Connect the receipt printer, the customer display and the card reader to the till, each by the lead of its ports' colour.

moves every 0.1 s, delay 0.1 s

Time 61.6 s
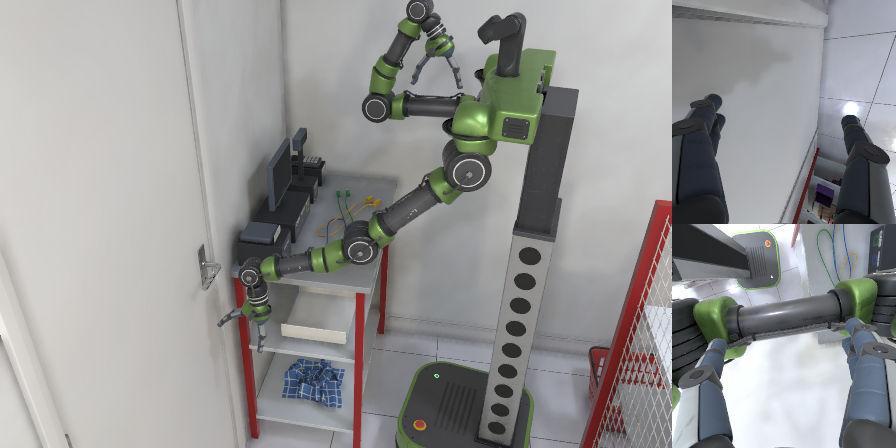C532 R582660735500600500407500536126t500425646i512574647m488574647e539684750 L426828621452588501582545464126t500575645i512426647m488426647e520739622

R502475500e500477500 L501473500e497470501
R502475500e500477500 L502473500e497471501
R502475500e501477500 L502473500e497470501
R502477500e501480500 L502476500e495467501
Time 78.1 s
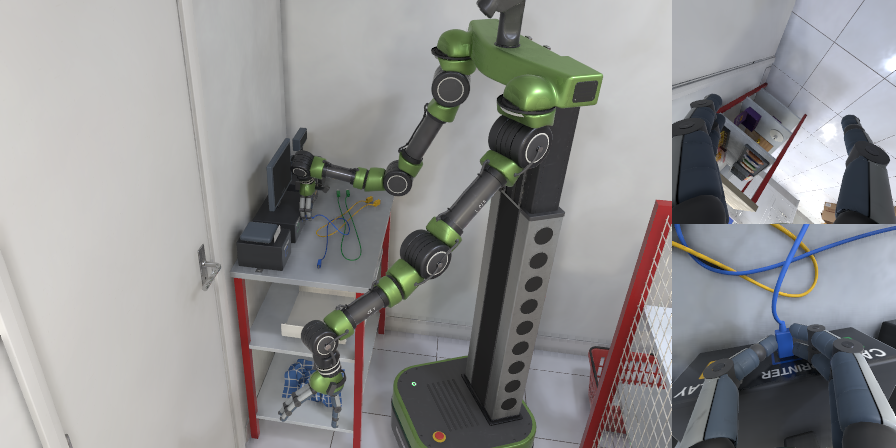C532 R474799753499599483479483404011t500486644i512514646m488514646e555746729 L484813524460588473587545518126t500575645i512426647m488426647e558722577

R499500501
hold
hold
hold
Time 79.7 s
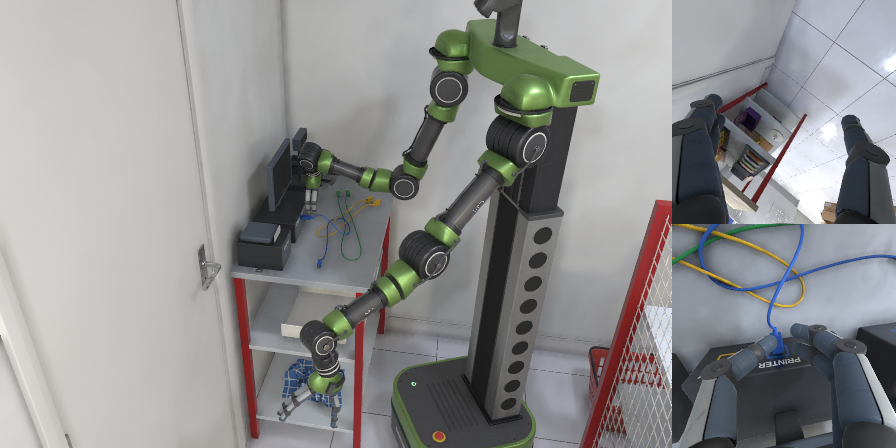C532 R480788748496599485488485402014t500484644i512515646m488515646e565750725 L483814524461588473588545518126t500575645i512426647m488426647e558723578

R511494456507468512500t500502500i500498500m500498500
R511496455508466512500t500493503i500505502m500505502
R511498455509466512500
R510499455510466512500
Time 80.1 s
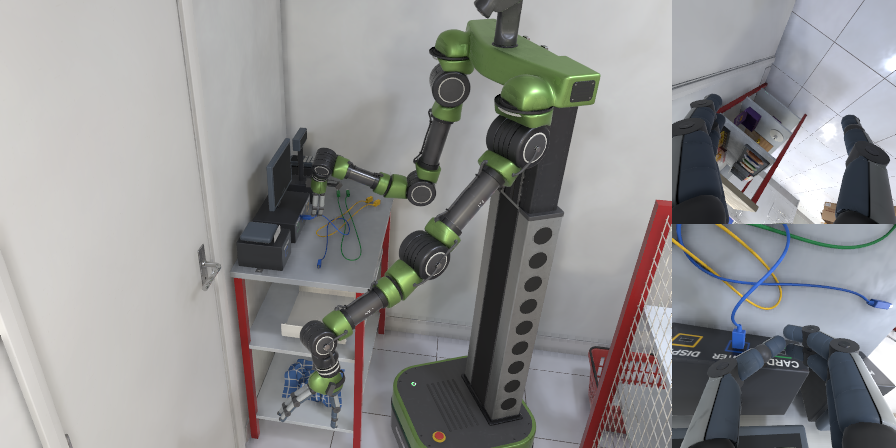C532 R483786733487599491526494404008t500487644i512512645m488512645e580753721 L484814524460588473588545518126t500575645i512426647m488426647e558723578

R510500455510466511500t500497501i500503501
R510500455511466511500
R511501455512467510500
R511502455513467510500
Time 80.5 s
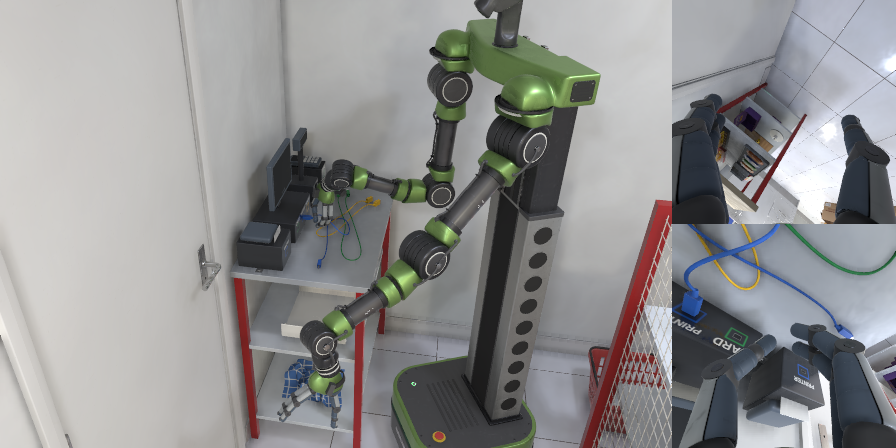C532 R486786718477597496561511421016t500483645i512516647m488516646e594754722 L484814524461588473588545518126t500575645i512426647m488426647e558723578

R511504455514467509500
R511505456514467509500
R510506456515467509500
R510508457515468508500
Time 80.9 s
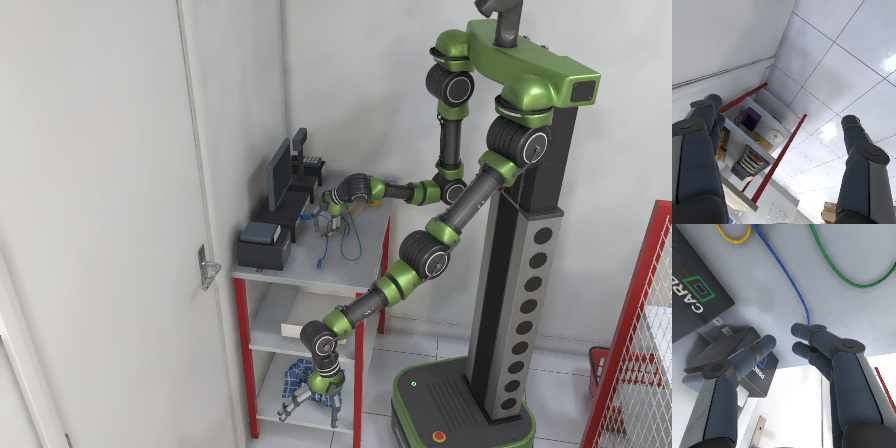C532 R489787703467594502583530453016t500483645i512516647m488516646e602753727 L484814524460588473588545518126t500575645i512426647m488426647e558723578

R509510460514473506500
R508511466511479505500
R506511475506487503500
R505510484
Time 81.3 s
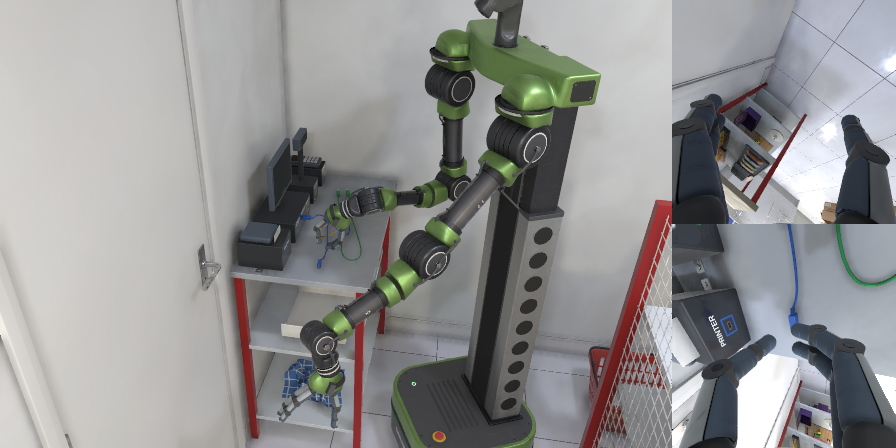C532 R492790690459591506590541486016t500483645i512516647m488516646e603753730 L484814524460588473588545518126t500575645i512426647m488426647e558723578

R503508492
R501505496
R501502499500500500500
hold
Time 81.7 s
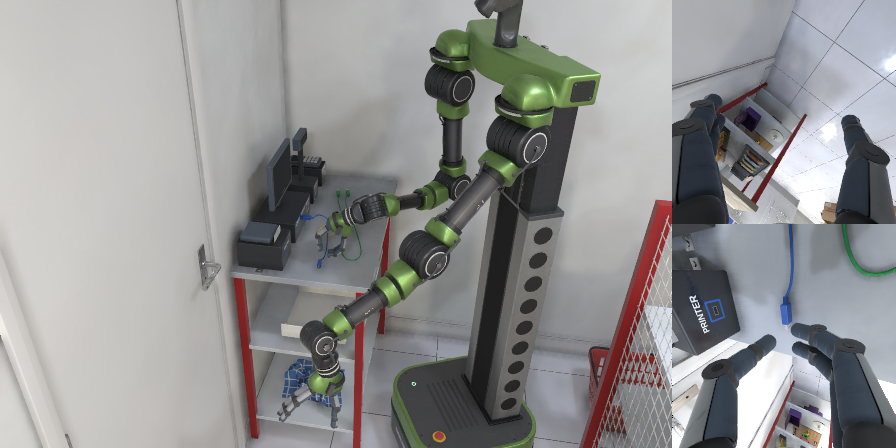C532 R492793686459591505590542489016t500483645i512516647m488516646e603753730 L484814524460588473588545518126t500575645i512426647m488426647e558723578

R501500501
hold
hold
R498515509499499499500
R496530516
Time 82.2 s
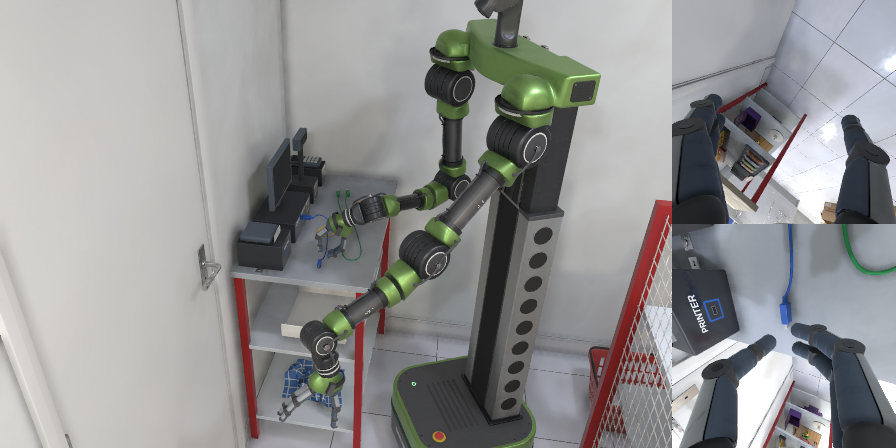C532 R492794687459591505590542489016t500483645i512516647m488516646e603753730 L484814524460588473588545518126t500575645i512426647m488426647e558723578

R497535516
R498528510
R499519504
R500513501
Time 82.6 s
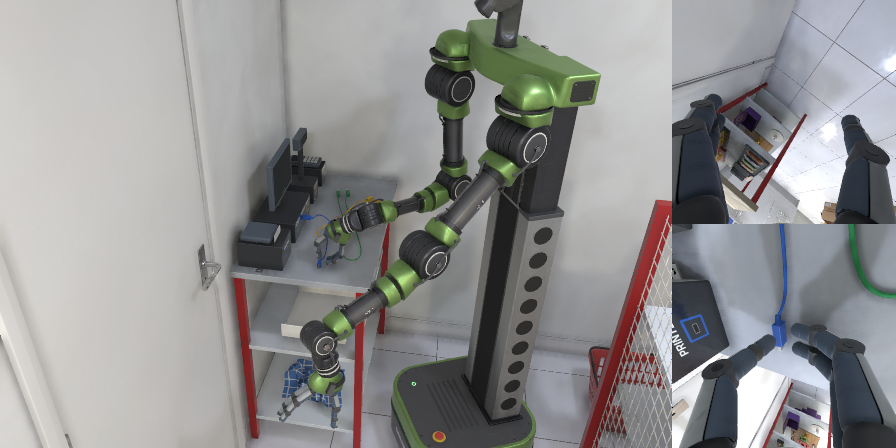C532 R491805690460591504591541490016t500483645i512516647m488516646e604752729 L484814524460588473588545518126t500575645i512426647m488426647e558723578

R498508501
R496504501
R494501501
R493501502499500497500
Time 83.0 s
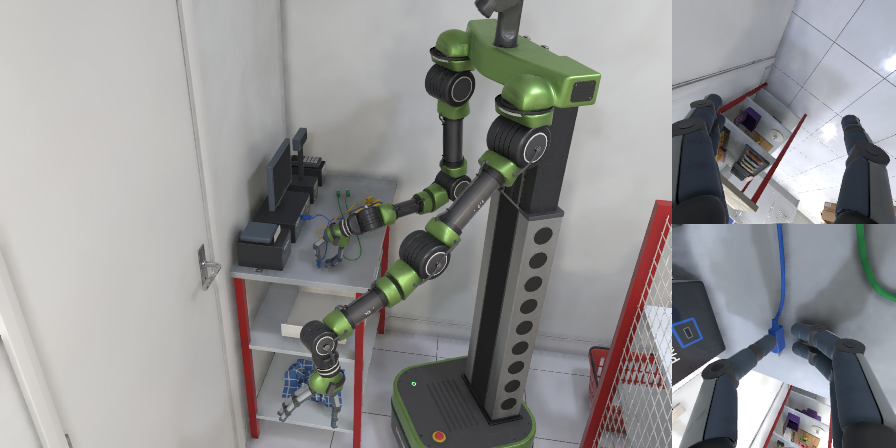C532 R490806691459591505591541490016t500483645i512516647m488516646e603753729 L484813524460588473588545518126t500575645i512426647m488426647e558723578

R492502502499500491500
R492503502498500485500
R493504502498500482500t500500501
R496504502498500480500
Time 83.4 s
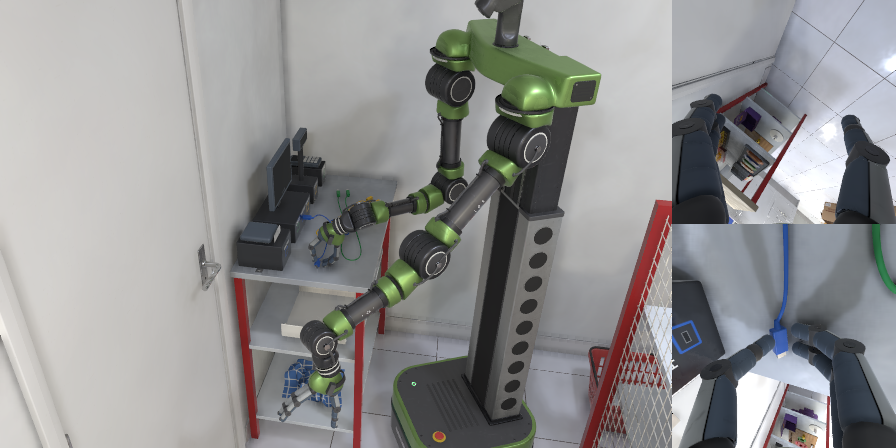C532 R487806691471596503595529489018t500480646i512516647m488516646e598753725 L484814524460588473588545518126t500575645i512426647m488426647e558722578

R500504501498499481500t500502500
R501501500498499482500t500502500
R503501500498500483500
R503501501498500485500i500501500m500497500
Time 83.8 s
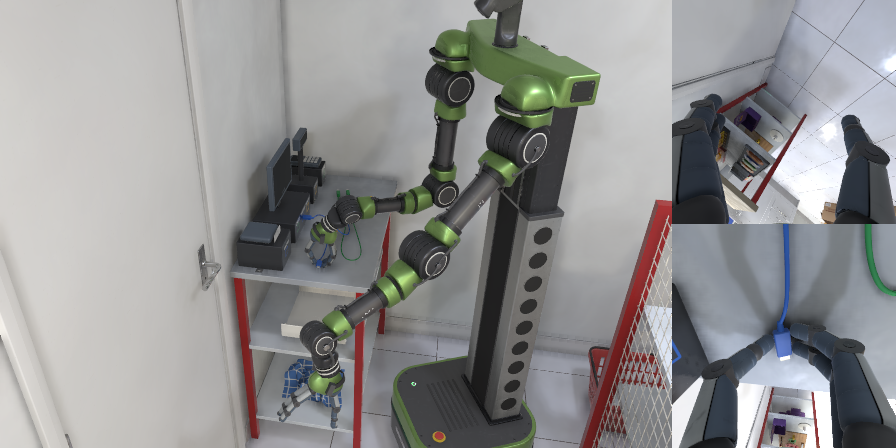C532 R487808691492600501599508489017t500481646i512515646m488516646e589754721 L484814524460588473588545518126t500575645i512426647m488426647e558723578

R502502501499500489500m500496500
R501503501t500501499
Rt500518492i500488495m500489495
Rt500533481i500475488m500477488
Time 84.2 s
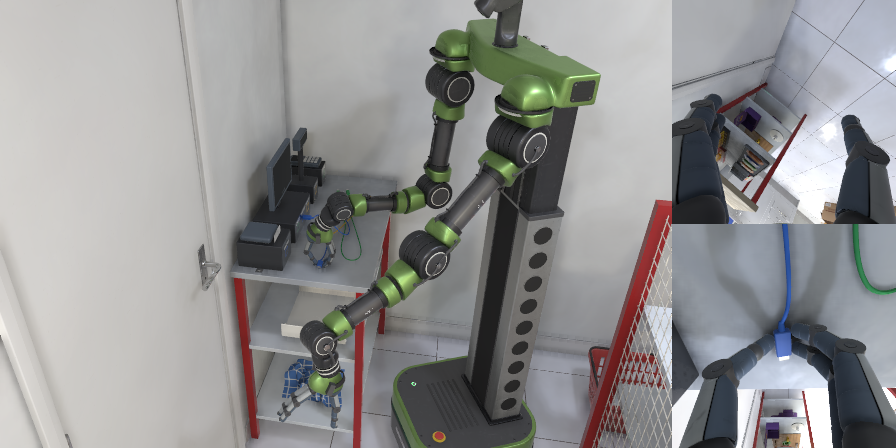C532 R487808691501600500599499489015t500483645i512515646m488514646e585754720 L484814524460588473588545518126t500575645i512426647m488426647e558723578

Rt500542470i500466481m500468481
Rt500540472i500467482
Rt500538474
hold
R501498501500504500500
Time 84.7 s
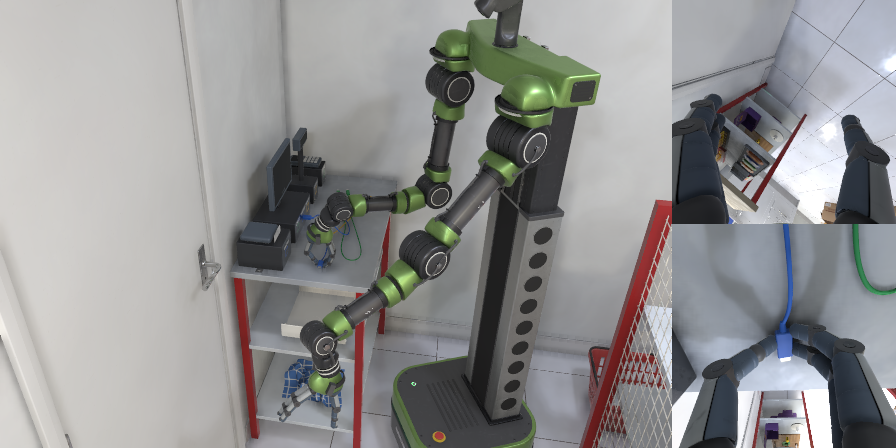C532 R488808691502600500599498489011t500486643i512514645m488514645e585754719 L484814524460588473588545518126t500575645i512426647m488426647e558723578

R501493501500512500500
R500487501500521501500
R498483501500529501500
R496482501501535501500
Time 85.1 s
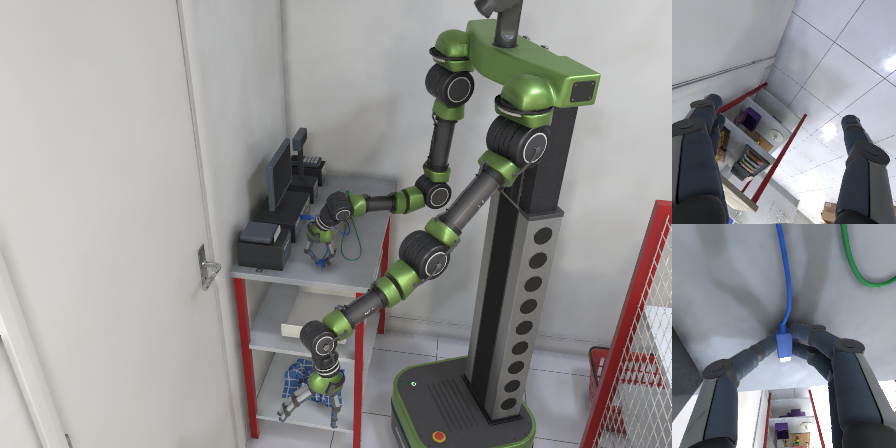C532 R488806691502600499597498474011t500486643i512514645m488514646e584753719 L484814524460588473588545518126t500575645i512426647m488426647e558723578

R494482502501537500500
R493483502501538500500
R491484503500538500500
R489485503500538500500
